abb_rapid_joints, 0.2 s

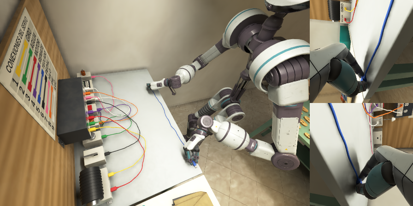R joints 16 33 -45 117 -32 -78 15, 546 -205 18, 34 -69 -64, 92 40 5, 0, tips 21 43 153, 24 74 155, 8 53 89. L joints -21 29 -13 131 -44 -95 30, 277 430 18, -26 72 -64, -92 -38 -5, 2, tips 21 -42 153, 24 -73 155, 9 -54 90. Torso joints 554. Base. Camera 647 699 869, -12 -64 -76, -99 2 14
T_ROB_R: MoveAbsJ [15.8,32.6,-45.2,117.4,-32.1,-77.7,14.8], vmax, fine, tool0;
T_ROB_R: g_MoveTo 0.3;
T_ROB_R: Set_thumb [20.9,43.0,153.1];
T_ROB_R: Set_index [23.9,74.0,155.4];
T_ROB_R: Set_middle [8.5,53.3,89.4];
T_ROB_L: MoveAbsJ [-21.1,29.4,-13.1,131.2,-44.2,-95.3,29.8], vmax, fine, tool0;
T_ROB_L: g_MoveTo 1.5;
T_ROB_L: Set_thumb [20.9,-41.8,152.8];
T_ROB_L: Set_index [23.9,-73.4,155.3];
T_ROB_L: Set_middle [8.7,-54.0,90.1];
Set_torso [554.0];
Set_base [0.0,0.0,0.0];

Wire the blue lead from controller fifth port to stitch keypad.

T_ROB_R: MoveAbsJ [15.9,32.5,-45.0,118.1,-31.6,-78.4,14.1], vmax, fine, tool0;
T_ROB_R: g_MoveTo 0.0;
T_ROB_R: Set_thumb [22.8,54.9,149.3];
T_ROB_R: Set_index [26.6,59.8,150.6];
T_ROB_R: Set_middle [8.4,53.4,85.4];
T_ROB_L: MoveAbsJ [-20.9,29.3,-13.0,132.1,-44.0,-95.9,29.0], vmax, fine, tool0;
T_ROB_L: g_MoveTo 0.0;
T_ROB_L: Set_thumb [22.0,-52.1,150.1];
T_ROB_L: Set_index [25.8,-60.1,151.4];
T_ROB_L: Set_middle [8.7,-54.1,86.2];
Set_base [-0.2,0.0,0.0];
